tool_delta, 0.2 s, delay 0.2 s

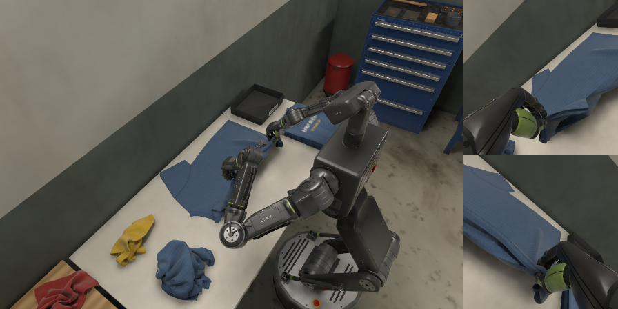R 153 1184 1207, 1 100 0, -83 1 55, 1, tips 16 41 123, 21 57 125, 4 57 124, -12 52 122, -28 55 109. L -47 1063 882, 0 100 -1, 80 -1 -60, 0, tips 15 -42 123, 21 -55 125, 4 -54 125, -12 -51 122, -28 -53 110. Base. Camera 1294, -4 73 69, 100 6 0

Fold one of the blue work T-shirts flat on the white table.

R502491495499500500499t500506498i499495498m500499500r500500500l500500500 L497510496501500500500t501494498i500505498m500501499r500499500l500499500 B411513500
